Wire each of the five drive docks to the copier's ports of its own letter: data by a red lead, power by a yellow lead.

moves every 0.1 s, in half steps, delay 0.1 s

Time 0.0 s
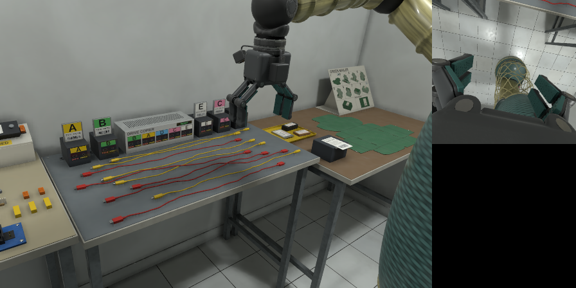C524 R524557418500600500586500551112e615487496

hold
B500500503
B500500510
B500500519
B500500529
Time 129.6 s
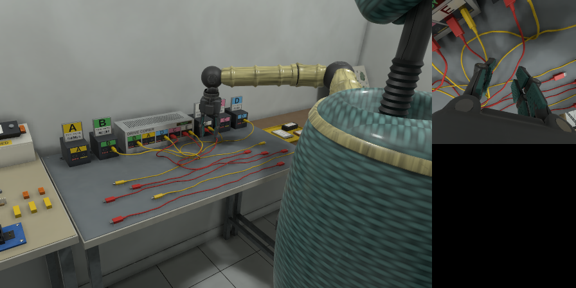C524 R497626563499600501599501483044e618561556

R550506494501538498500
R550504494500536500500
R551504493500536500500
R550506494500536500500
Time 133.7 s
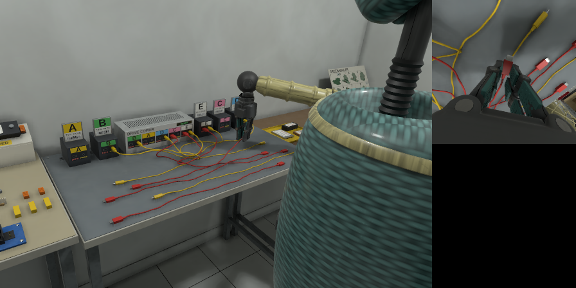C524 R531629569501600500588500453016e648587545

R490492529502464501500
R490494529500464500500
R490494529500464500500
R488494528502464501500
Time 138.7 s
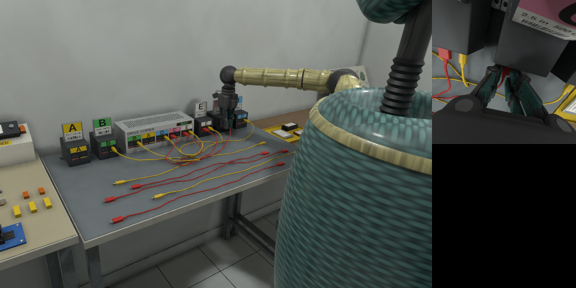C524 R514633609500600499580500560016e621566555

R498500499500500500500
hold
hold
hold
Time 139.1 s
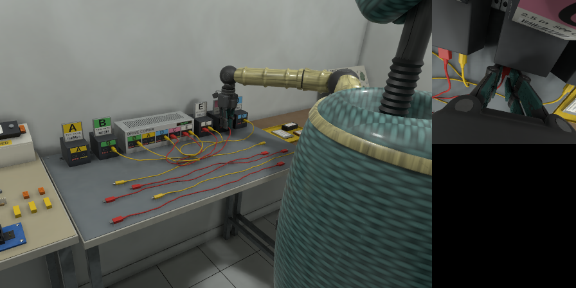C524 R514633609500600499580500560016e621566555

hold
hold
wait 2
R501500498500500500510
R501500498500500500506
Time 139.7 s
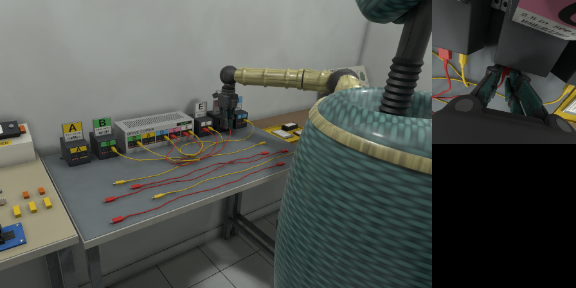C524 R514633609500600499580500560016e621566555

hold
hold
R498494496
R499480495503498502500
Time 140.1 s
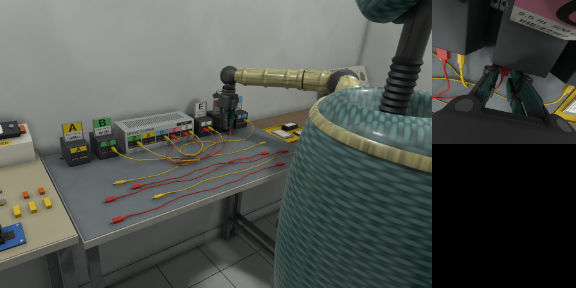C524 R514633610500600499580500560022e621566555

R500464493
R511456485
R521458475500502500522
R530474469500512500500
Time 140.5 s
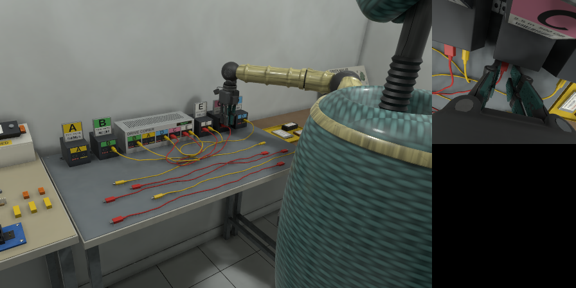C524 R516626609499600500580501560022e626567554

R532488470501524498500
R532498473501532498500
R531502474500536500500
R533504475500538500500
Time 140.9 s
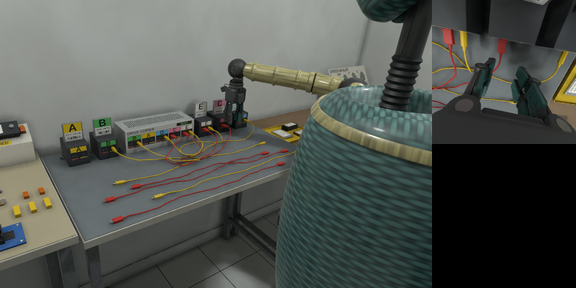C524 R524624603499600501590500544044e634574552

R533506475500538500500
R533508475498538499500
R532508477498538499500
R531508479500538500500
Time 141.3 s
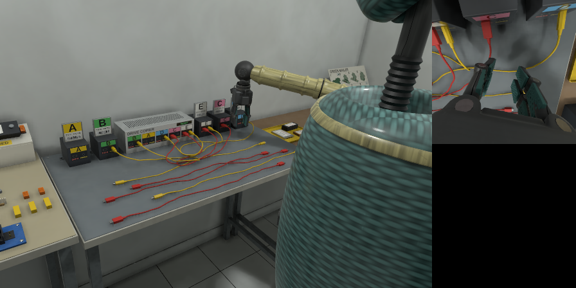C524 R531625598499600501599500516044e641581549

R532510477500538500500
R532510477498538499500
R533510480498538499500
R531510479500538500500
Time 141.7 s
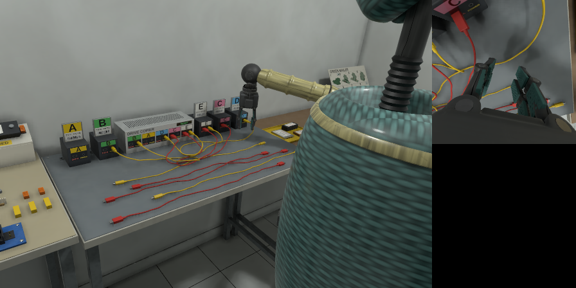C524 R538627594500600501599501487044e648588545

R532508477501538498500
R532510477501538498500
R532510477500536500500
R532510477498536499500
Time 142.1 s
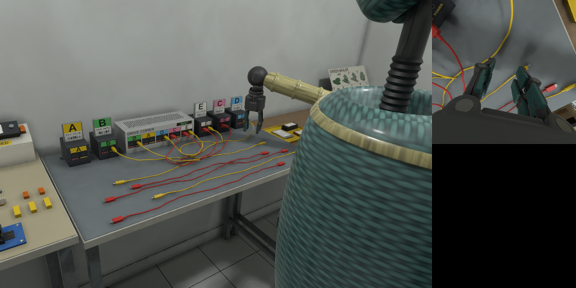C524 R545629589500600502591501459044e654594541

R532508477498538499500
R528508479500532500500
R526508483500524500500
R516506489500512500500
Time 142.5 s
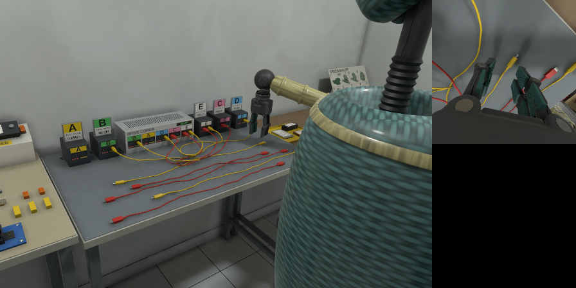C524 R552630585500600502578501438044e659600536

hold
hold
hold
hold
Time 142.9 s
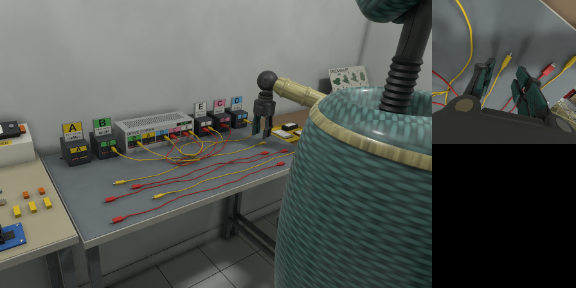C524 R553631584501600502576501435044e660601536

hold
hold
R499502502
hold
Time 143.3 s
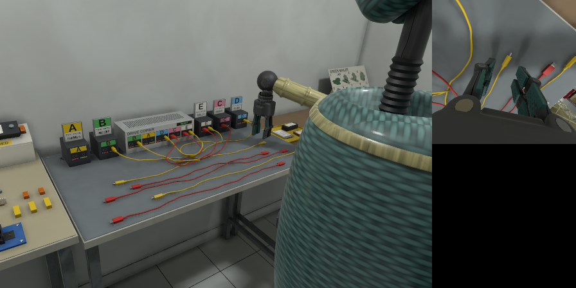C524 R553631584501600502576501435044e660601536

hold
hold
R500510500500516500477
R499520502498530499500
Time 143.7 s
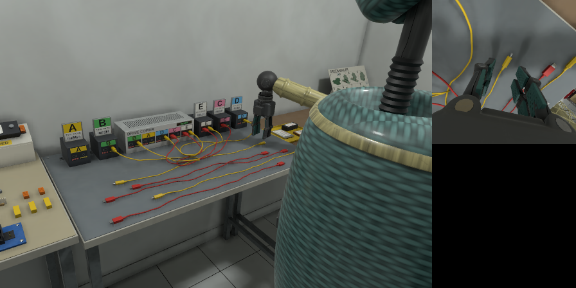C524 R553632585501600501573501432044e660601536

R499524502498532499500
R497526501500526500500
R498532499502516501500
R500536500
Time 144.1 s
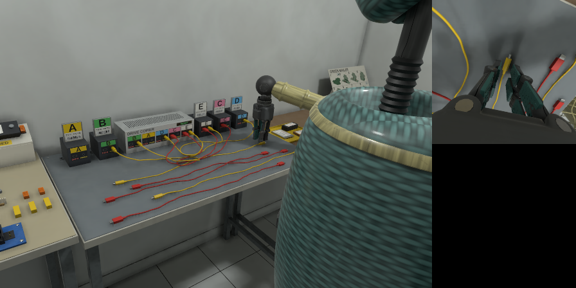C524 R553638585501600500559500419021e660601535

R500530500
R499522497
hold
R500504496
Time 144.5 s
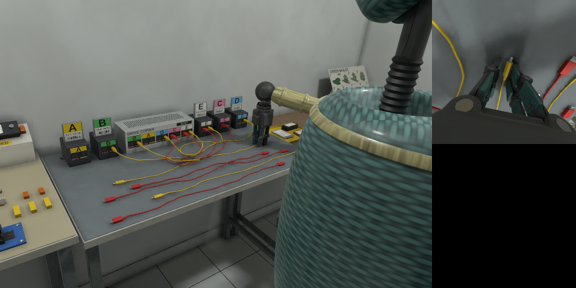C524 R553643585501600501559500419021e661601535

R499504497498500499479
hold
hold
hold
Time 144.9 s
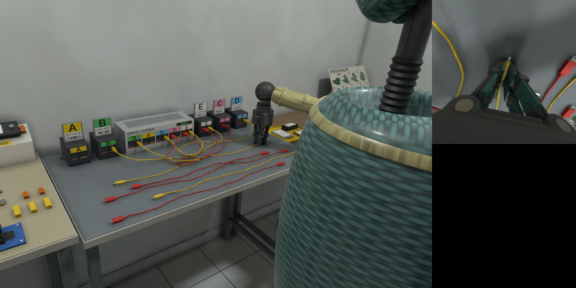C524 R553643585501600500559500419011e661601535

hold
hold
R499486497
R499468497500498500500
R498458499500496500500e496502502
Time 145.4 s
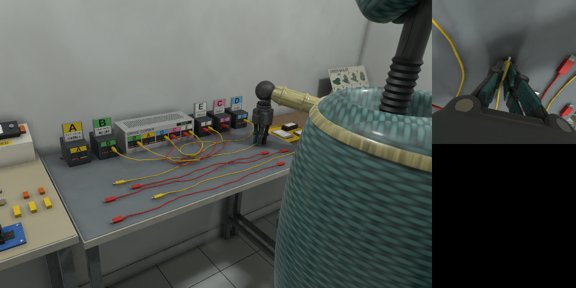C524 R553640585501600500559500419011e660601535

R495460501500492500500e493502505
R490468506500480500500
R487476506501468498500
R484480507501464498500
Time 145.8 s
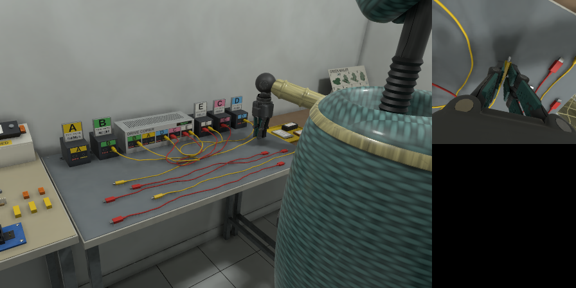C524 R551633587501600501570500429011e658599537

R482484510500464500500
R481486512500462500500
R480490511500462500500
R479492513502464501500
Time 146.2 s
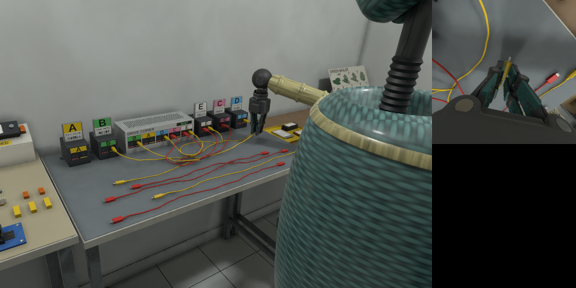C524 R547630590501600501587499451011e654594540

R479492513502464501500
R480492511500464500500
R479494513500462500500
R478494515500462500500
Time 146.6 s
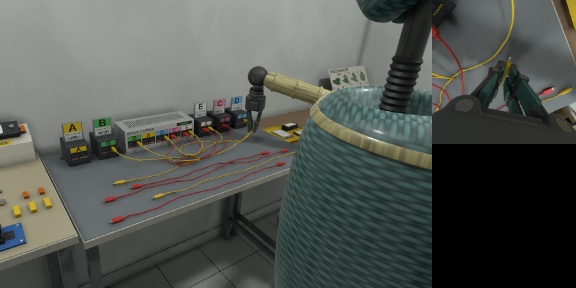C524 R543628593501600501597500477011e650590543

R479494513500464500500
R479494513502464501500
R479496513502464501500
R479496513500462500500
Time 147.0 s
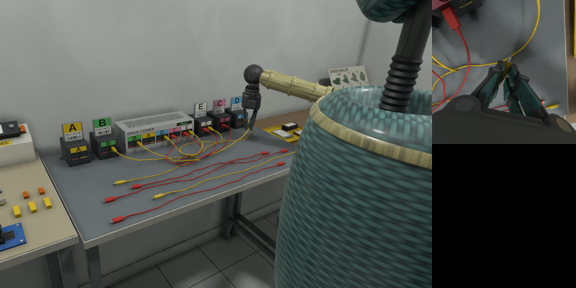C524 R538627597500600501600500505011e646586546

R479498513500462500500
R479498513500464500500
R479496513500464500500
R479496513500464500500
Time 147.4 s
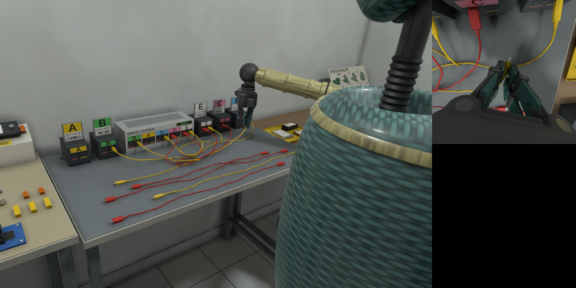C524 R534627600500600501595500532011e642581548

R479498513502464501500
R480498514502464501500
R479498516500464500500
R472502523500478500500
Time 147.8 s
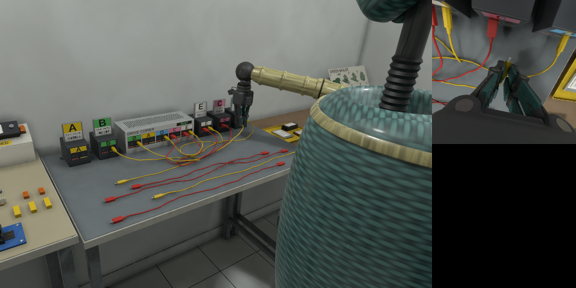C524 R529626604499600501582500557011e637577550

R467508529500492500500
R467518532
R474528529
R485532517
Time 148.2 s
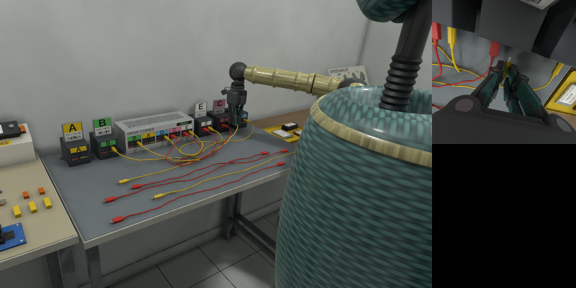C524 R523630611500600500580500560011e629570553

R493526508
hold
R499504497
hold
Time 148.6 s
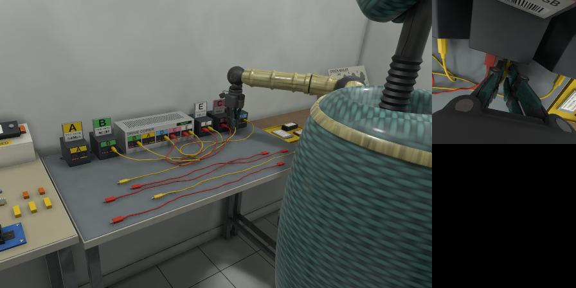C524 R522633612499600501580500560011e628570553

hold
hold
hold
R499498495
hold
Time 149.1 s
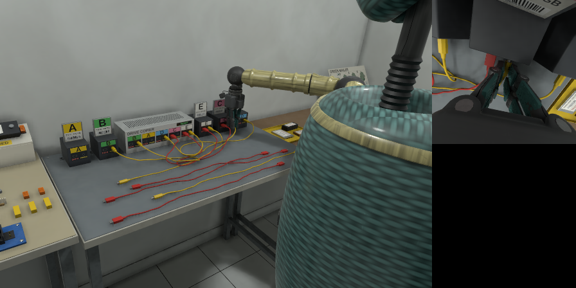C524 R522634612499600501580500560011e628570553

hold
R500500496
hold
hold
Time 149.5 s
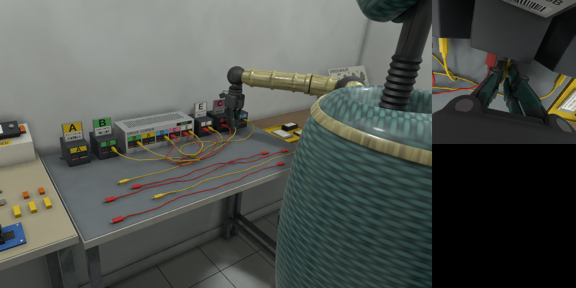C524 R522633612499600501580500560011e628570553

hold
R498500499
R497500501
R495500501
R493502505
R494500506
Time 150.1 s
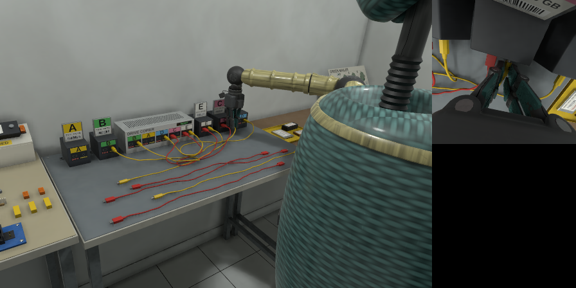C524 R521633612499600501580500560011e627569554

R494500506
R492500509
R491500511
R490500513
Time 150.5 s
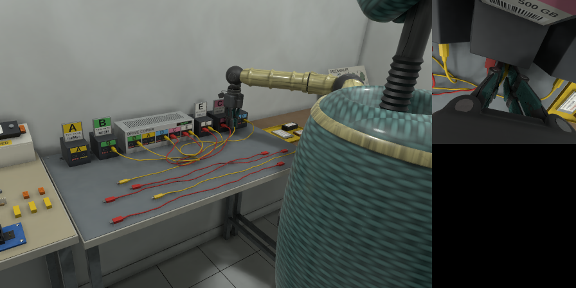C524 R521633613500600500580500560011e625568554

R486500515
R484500516
R484500519
R485500517
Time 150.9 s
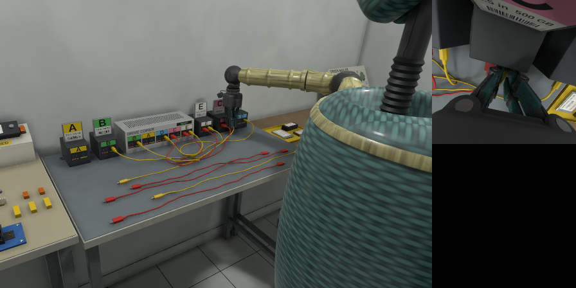C524 R520633614502600500581499559011e623567555

R501506503500500500500
hold
hold
hold
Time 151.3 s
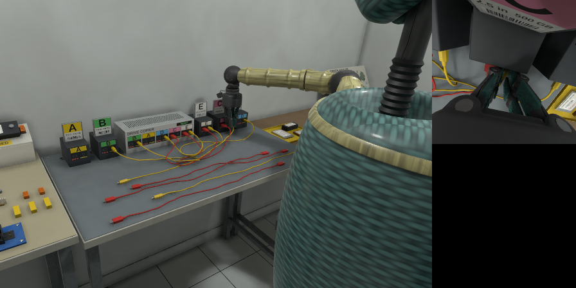C524 R520633614502600500581499559011e623567555

R498504503
R501504503
R498500499
hold
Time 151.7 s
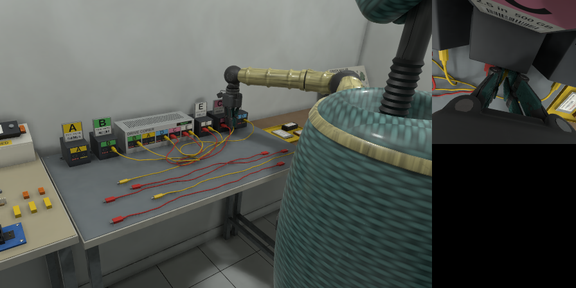C524 R520633614502600500580499560011e623567555

hold
hold
R499498497
hold
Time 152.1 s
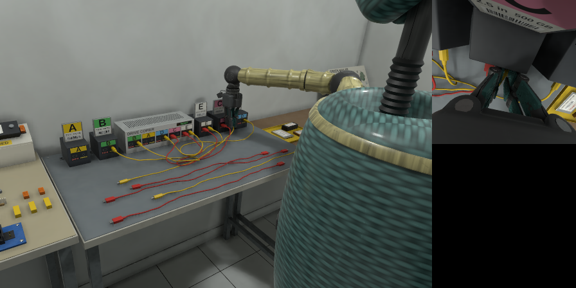C524 R520633614501600499580499560011e623567555

hold
hold
R499498497500500500510
R499498497500500500506
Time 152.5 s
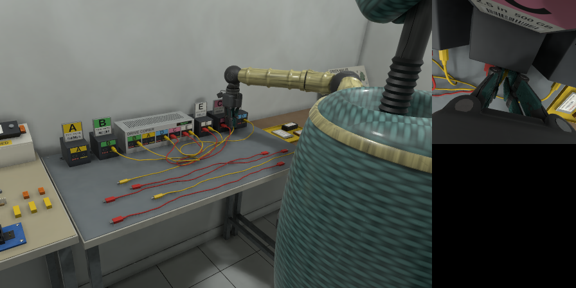C524 R520633614501600499580499560011e623567555

R499498497
hold
R499494495
R500482496
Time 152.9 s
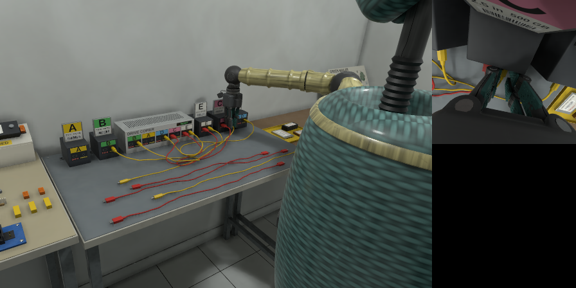C524 R520634615501600499580500560017e624567555

R500468493
R492460482
R479462465502502501527
R459476439501500498500
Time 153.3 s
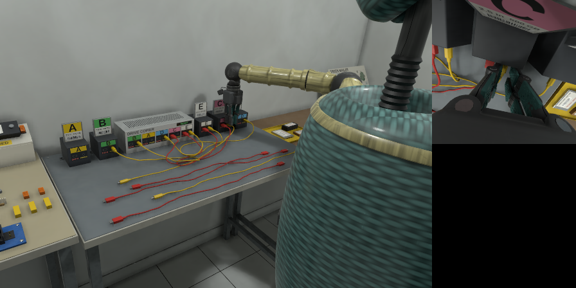C524 R520628613501600499580500559017e624566554

R443488420501494498500
R434494410500482500500
R434494410500474500500
R434496410498470499500
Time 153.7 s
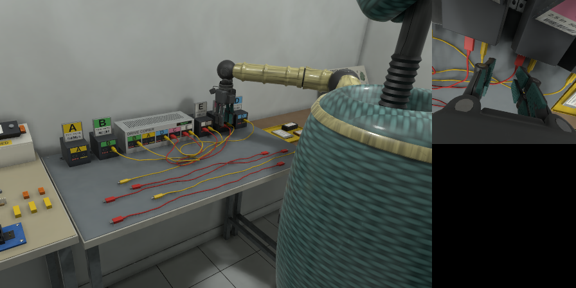C524 R508625597501600500575499566044e618561556

R434500410497468501500
R435504413499468502500e466492506
R436506416499470502500
R436508419497470501500
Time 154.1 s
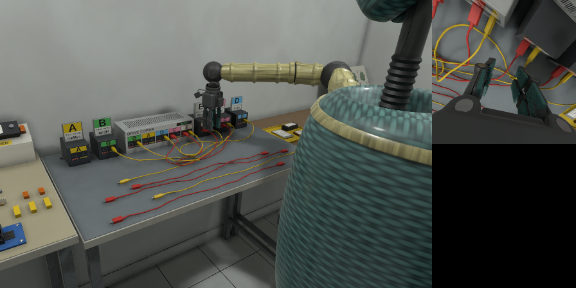C524 R493625577502600501558498582044e608556557

R439510422497470501500
R442512422497470501500
R442512424497470501500e451486501
R441512426498470503500
